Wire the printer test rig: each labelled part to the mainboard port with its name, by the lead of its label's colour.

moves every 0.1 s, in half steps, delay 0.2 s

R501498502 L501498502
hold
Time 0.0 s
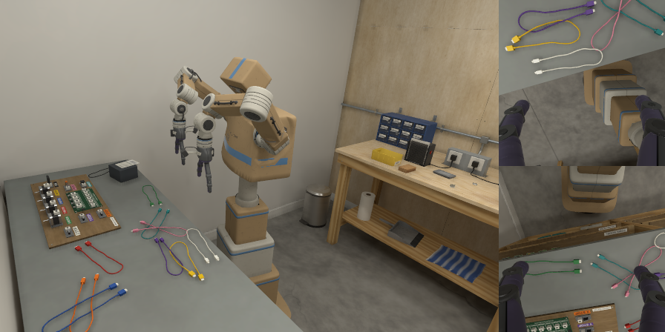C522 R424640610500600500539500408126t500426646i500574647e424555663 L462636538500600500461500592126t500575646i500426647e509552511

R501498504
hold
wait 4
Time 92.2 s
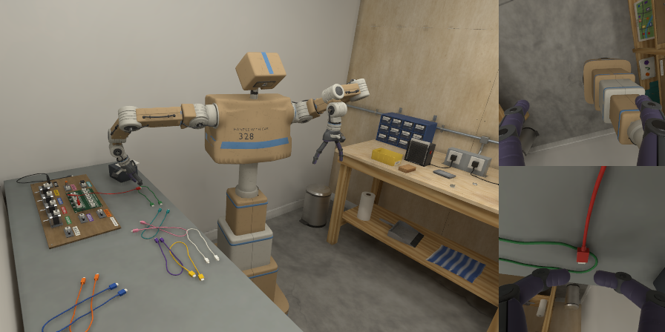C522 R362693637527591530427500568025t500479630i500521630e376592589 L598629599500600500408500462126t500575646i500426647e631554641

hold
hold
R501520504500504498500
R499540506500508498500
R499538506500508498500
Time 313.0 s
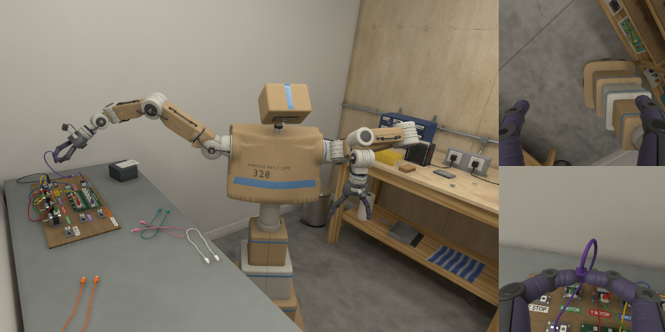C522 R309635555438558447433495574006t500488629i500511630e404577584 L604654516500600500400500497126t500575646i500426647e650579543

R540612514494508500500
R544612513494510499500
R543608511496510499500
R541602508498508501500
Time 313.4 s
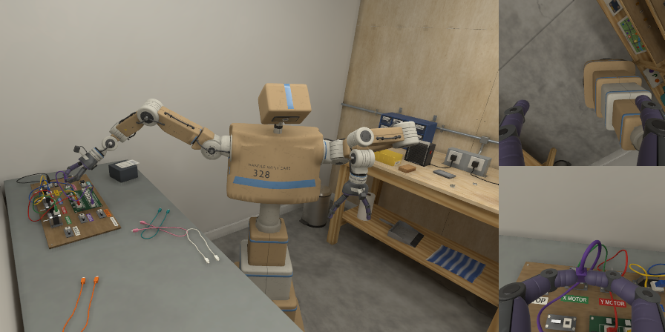C522 R316660558435555448437498577006t500488629i500511630e400585584 L604654516500600500400500497126t500575646i500426647e650579543

R530588505498506501500
R519578505
R510552502
R506532501
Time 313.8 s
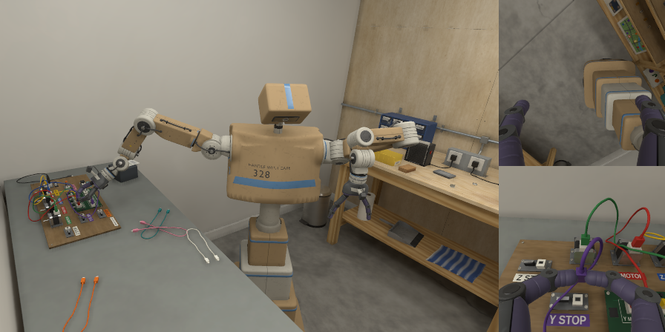C522 R323681559432553450441499581006t500488629i500511630e395596584 L604654516500600500400500497126t500575646i500426647e650579543

R503512503
hold
hold
hold
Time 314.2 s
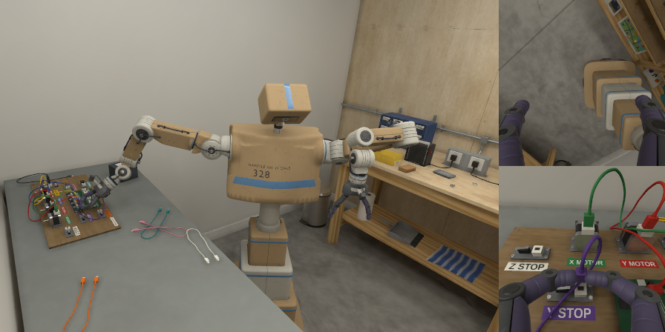C522 R324687559432553450441499581006t500488629i500511630e394600584 L604654516500600500400500497126t500575646i500426647e650579543

R499508506
R496520509500502498500
R498520508
R501510504
R503502503
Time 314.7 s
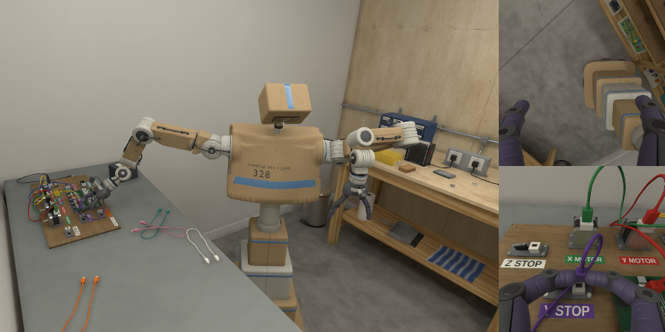C522 R323690560432554451442500581006t500488629i500511630e394604584 L604654516500600500400500497126t500575646i500426647e650579543

R504500501
R504498499
R505498495
R508496494t500515490i500475481
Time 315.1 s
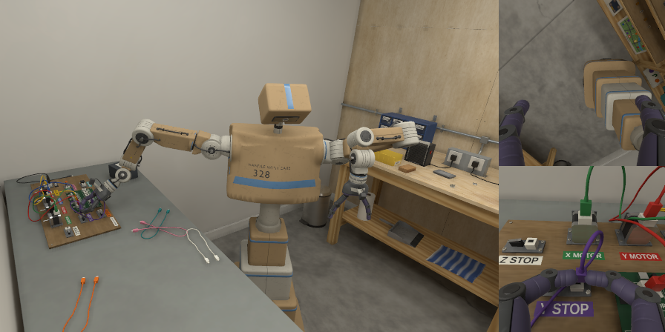C522 R323692560432554451442500581006t500488629i500511630e394604584 L604654516500600500400500497126t500575646i500426647e650579543

R507496496
R502496500
R499496506
hold
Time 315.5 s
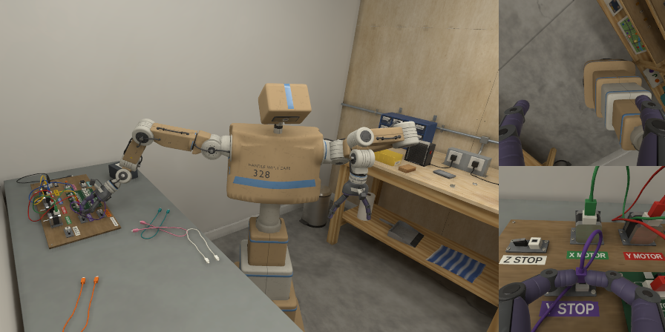C522 R324692559432554451442500581006t500487629i500511630e394604584 L604654516500600500400500497126t500575646i500426647e650579543

hold
hold
R501498502
R501500502
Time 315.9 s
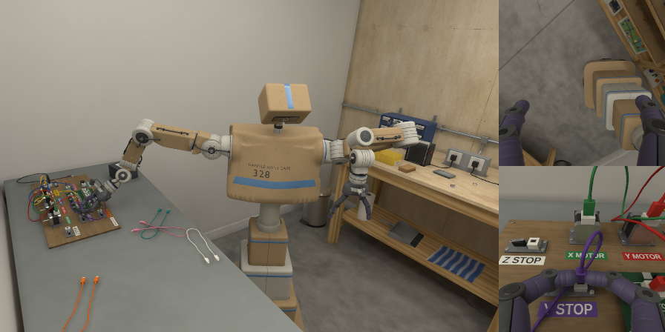C522 R324692560432554451442500581006t500487629i500511630e394604584 L604654516500600500400500497126t500575646i500426647e650579543

R501502502
R501502502
R501504502
R501504502
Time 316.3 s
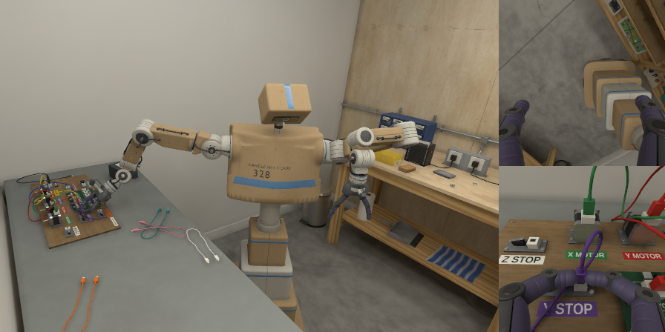C522 R324692560432554451442500581006t500487629i500511630e394605584 L604654516500600500400500497126t500575646i500426647e650579543

R501506502502500499500
R501508502503500497500
R501510502503500495500
R500512502503500495500
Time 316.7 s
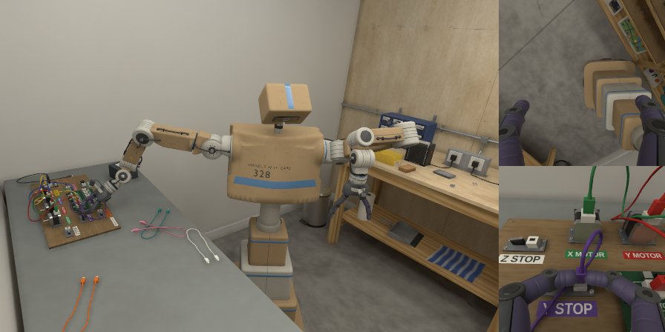C522 R323693560432555452442499581006t500487629i500511630e394605584 L604654516500600500400500497126t500575646i500426647e649579543

R500512500503500495500
R500512500
R502512500503500497500
R500510500503500495500
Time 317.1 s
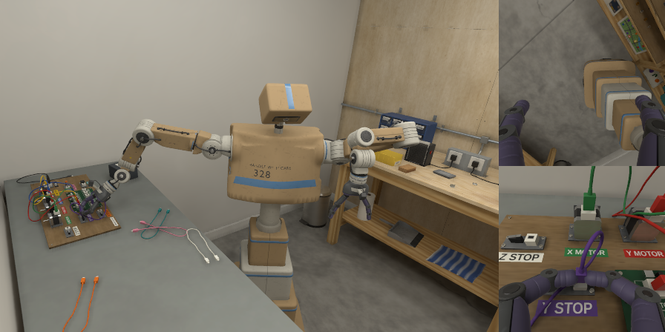C522 R323694560434558453442499581006t500488629i500510630e394604584 L604654516500600500400500497126t500575646i500426647e649579543

R500512500503500495500
R500514500503500495500
hold
R500516502501500496500
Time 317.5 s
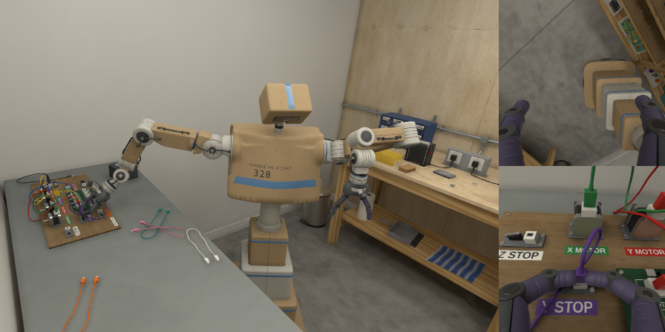C522 R323694559435560454442499581006t500487629i500511629e394604584 L604654516500600500400500497126t500575646i500426647e649579543

hold
Ri500476483
R500516500
R500514500t500512493i500481488
R500508500t500504498i500492497
R500500500t500499500i500501500
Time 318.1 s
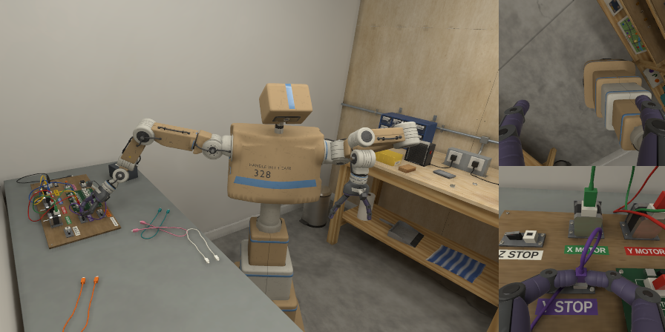C522 R323694559435561454442499581007t500487629i500511629e394603584 L604654516500600500400500497126t500575646i500426647e649579543

R500498500t500497500i500503500
R502498500t500495500i500505500
R507494504t500491501i500510500
R514488510t500494501i500508501
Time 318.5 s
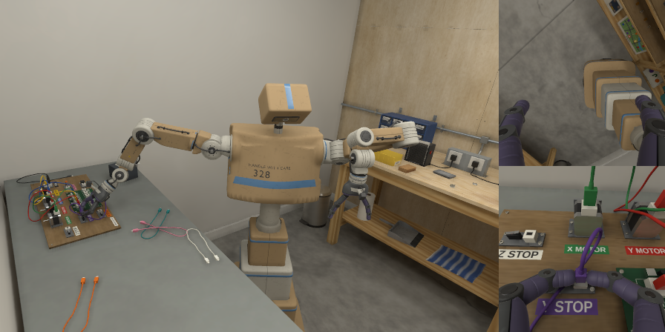C522 R323695559436562454442499581012t500484629i500513630e394603584 L604654516500600500400500497126t500575646i500426647e649579543

R521478515t500497501i500505501
R524476518
R516480512
hold
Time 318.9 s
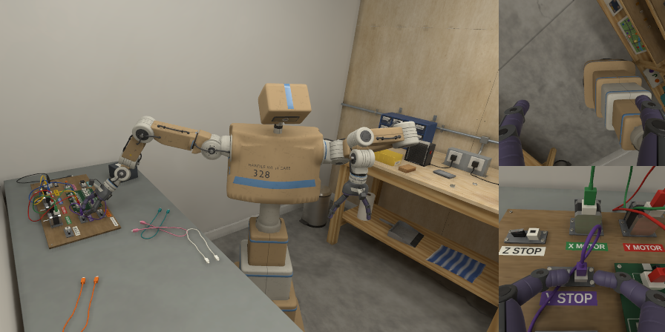C522 R327692562436562454442499581025t500478630i500520630e395599584 L604654516500600500400500497126t500575646i500426647e650579543

R501496502
hold
hold
R505490503
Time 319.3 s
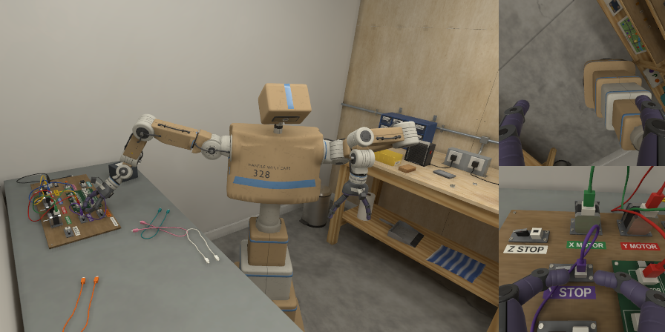C522 R327691562436562454442499581025t500478630i500520631e395598584 L604654516500600500400500497126t500575646i500426647e650579543

R508482502
R510472502498500500500
R510466502
R509468504498500501500
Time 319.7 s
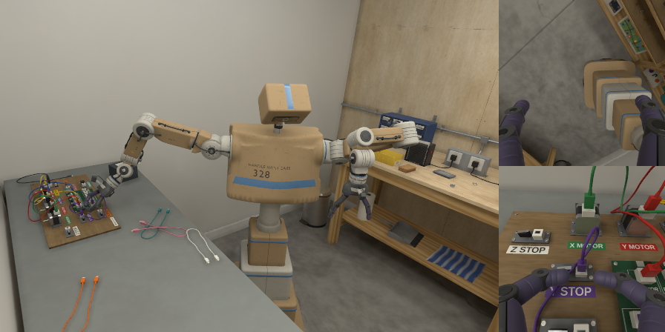C522 R328688562436561454442500581025t500478630i500520631e396596584 L604654516500600500400500497126t500575646i500426647e650579543

R507476504
R505486503
hold
hold
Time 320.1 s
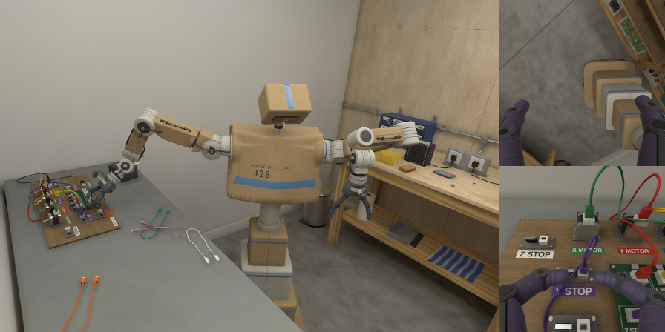C522 R329684563436561454442500581025t500478630i500521631e397592584 L604654516500600500400500497126t500575646i500426647e650579543

hold
R501494502 L501496502
R501486502e500490500 L501488502e498488500
R501474502e499478498 L501474502e498476500
R503462503e499466498 L503462503e498464500
R503452503e501458496 L503454503e498456500
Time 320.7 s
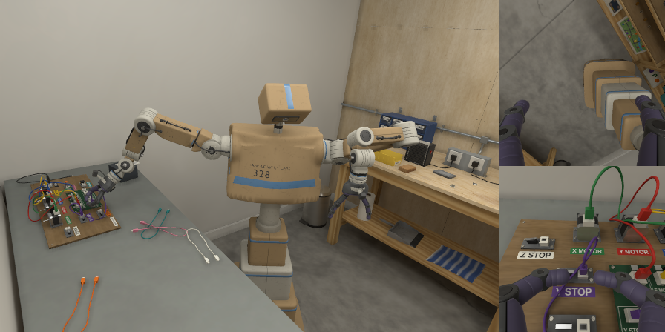C522 R329682563436561453442500581025t500478630i500521631e397590584 L604652516500600500400500497126t500575646i500426647e649577543

R501444502e503450497 L501446502e496452501
R501442502e503450497 L501444502e496450501
R502452500e500456498 L501452502e498454500
R502456500e499460498 L503458503e498456500
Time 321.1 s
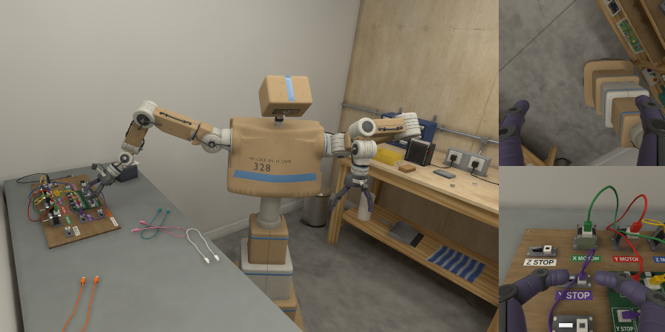C522 R329672563435561454442500581025t500478630i500521631e397580583 L604642516500600500400500497126t500575646i500426647e649567544

R501454502e499460498 L501458502e498458500
R503452503e500458498 L501454502e498458500
R503456503e500460500 L503456503e499460498
R501456502e498460500 L503456503e499458498
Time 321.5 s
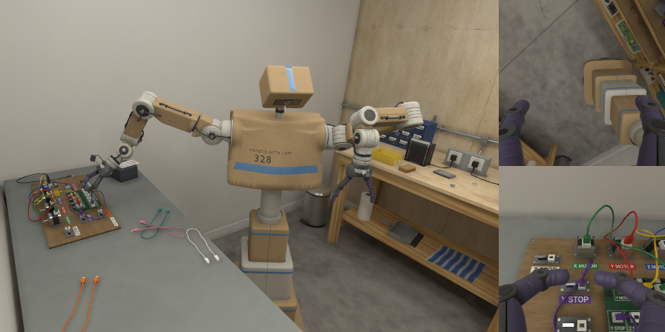C522 R329663563436561453442500581025t500478630i500521631e397571582 L604633516500600500400500497126t500575646i500426647e649558544

R501454502e499460498 L501456502e499456498
R501450502e500454498 L501452502e496454499
R503454503e500458498 L501456502e498456500
R503456503e500460498 L503458503e498458500
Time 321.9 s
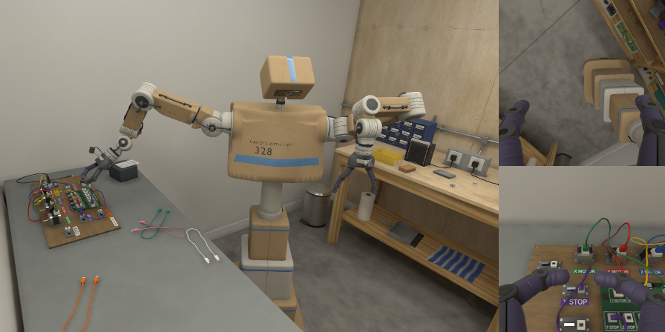C522 R329654563436561453442500581025t500478630i500521631e397562582 L604624516500600500400500497126t500575646i500426647e649549544

R503458503e499462498 L503460503e499460498
R501454502e499460498 L503456503e499458498
R501454502e499458498 L501456502e499456498
R501458502e498462500 L501460502e499458498
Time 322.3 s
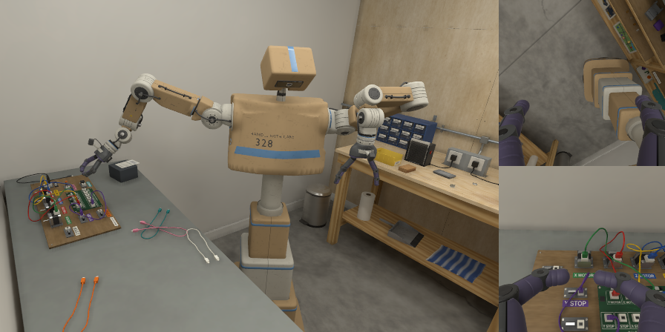C522 R329645563436561454442500581025t500478630i500521631e397553582 L604615516500600500400500497126t500575646i500426647e649540544

R503468503e496470499 L503470503e499464496
R504480501 L503482503e499478496
hold
R501496502
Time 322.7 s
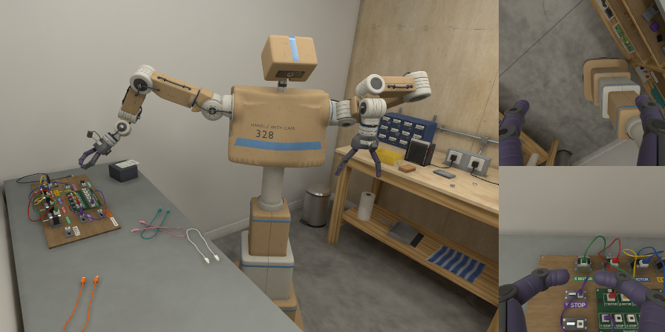C522 R329638563436561453442500581025t500478630i500521631e397547582 L604608516500600500400500497126t500575646i500426647e649533544

hold
hold
hold
R511500499495504495500
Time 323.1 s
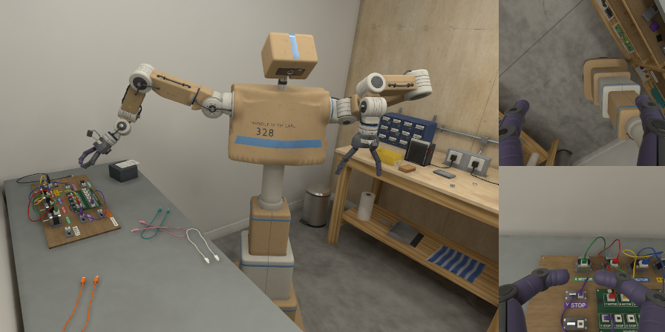C522 R329638563436561453442500581025t500478630i500521631e397547582 L604608516500600500400500497126t500575646i500426647e649533544

R522506493491510487500
R539514485485520476500
R555522479480528466500
R569530472476534457500
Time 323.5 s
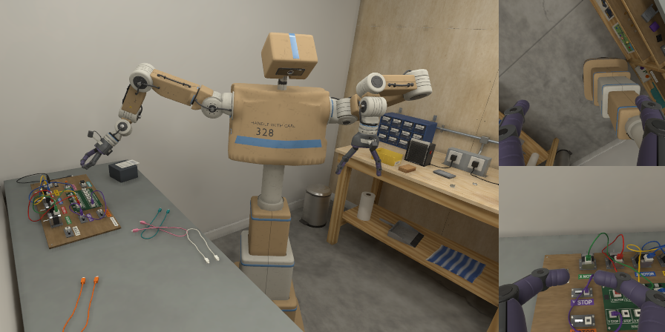C522 R333640561438564454448510585025t500478630i500521631e397545581 L604608516500600500400500497126t500575646i500426647e649533544

R576534469473536452500
R582536467474540448500
R587534464474542448500
R589532464476542449500
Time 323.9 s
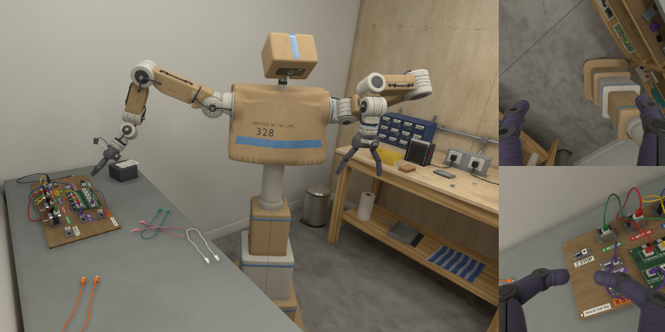C522 R349648554449574456480539590025t500478630i500521631e398542582 L604608516500600500400500497126t500575646i500426647e649533544

R592532463478540447500
R596534460480540446500
R599534457482540448500
R600532455486538449500
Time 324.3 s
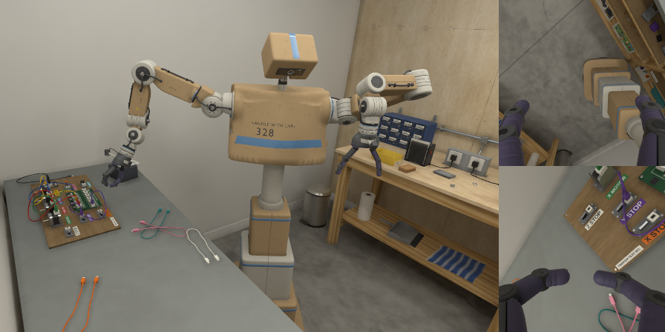C522 R368656546466583457524552582025t500478630i500521631e399542582 L604608516500600500400500497126t500575646i500426647e649533544

R600532453490536450500
R600532453493532453500
R600530453496528458500
R603530451497524462500
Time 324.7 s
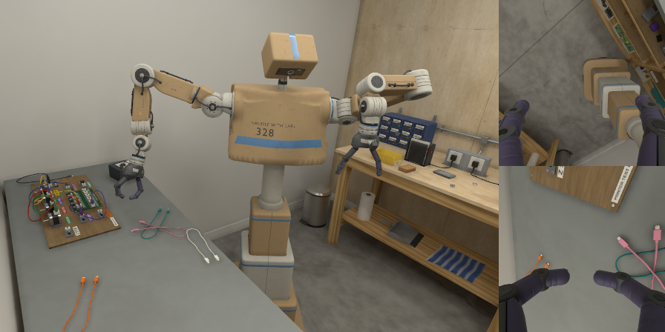C522 R389664535485589456561543566025t500478630i500521631e397547582 L604608516500600500400500497126t500575646i500426647e649533544

R603530451500520465500
R601530451504516468500
R601530449507514471500
R601530449508510475500
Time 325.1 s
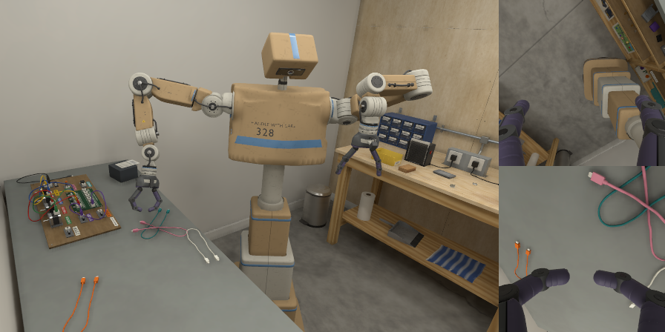C522 R411671525501590457580525555025t500478630i500521631e394559580 L604608516500600500400500497126t500575646i500426647e649533544

R603530449510506478500
R605530452511504480500
R602528453514502485500
R606528454515502487500
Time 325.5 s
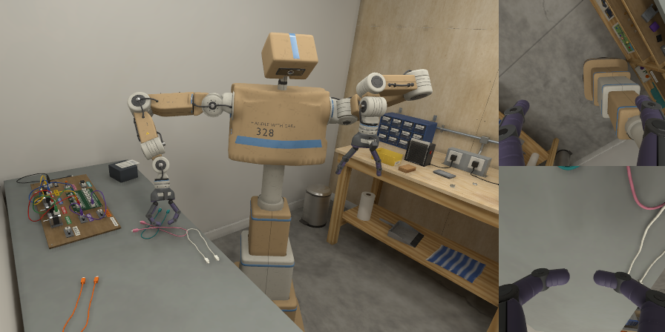C522 R432678514515592463585507551025t500478630i500521631e394581576 L604608516500600500400500497126t500575646i500426647e649533544

R606526456517500490500
R609526461518500494500
R606526464519500497500
R594530472519500499500
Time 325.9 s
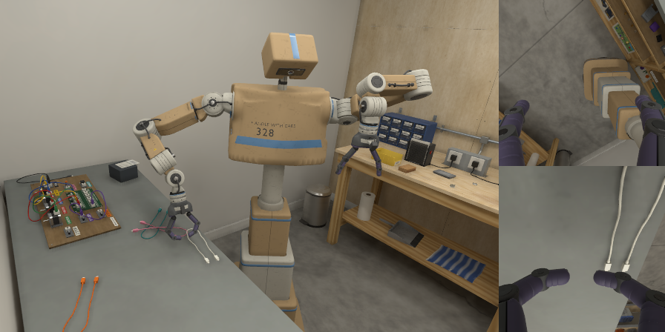C522 R454684504522594474586494551025t500478630i500521631e405603563 L604608516500600500400500497126t500575646i500426647e649533544

R570532482515498499500
R545530493508498500500
R519522499
R506512501
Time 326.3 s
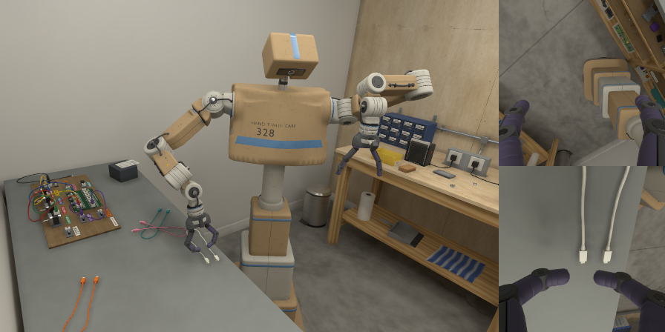C522 R470691500523596484585488551025t500478630i500521631e418613550 L604608516500600500400500497126t500575646i500426647e649533544

R500502502
hold
hold
hold
hold
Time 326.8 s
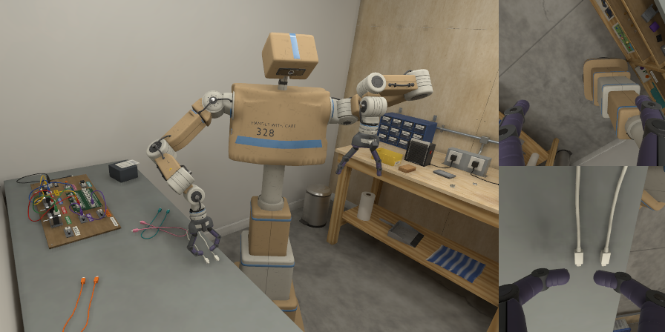C522 R470693500523596484585488551025t500478630i500521631e419614550 L604608516500600500400500497126t500575646i500426647e649533544

R499510504498500500500
R499522504497498497500
R501528504495496497500
R501528502493498496500
R501524504
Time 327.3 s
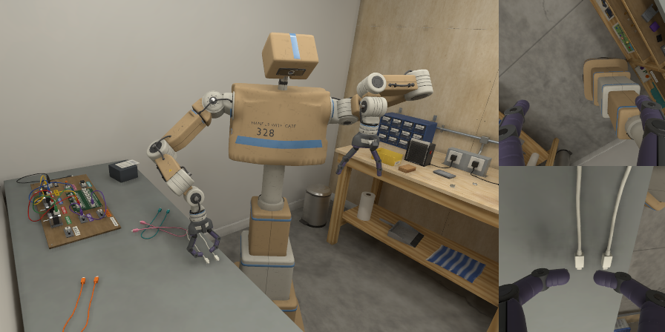C522 R470696500524596483585488551025t500478630i500521631e419615552 L604608516500600500400500497126t500575646i500426647e649533544

R499518504
R500510502
R502504500
R498500500497500503500
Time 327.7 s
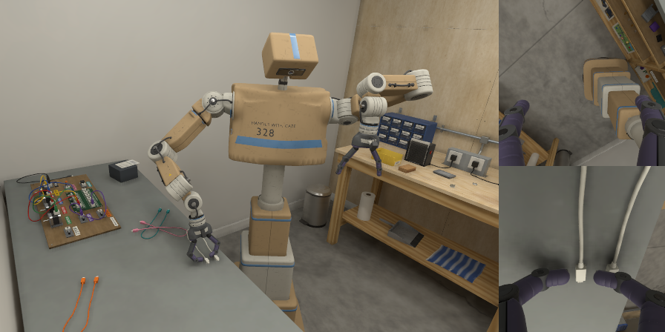C522 R470701500525595481584488552025t500478630i500521631e419617554 L604608516500600500400500497126t500575646i500426647e649533544

R492498498494500509500
R491498496493500511500
R491498496494500509500
R491498496494500509500
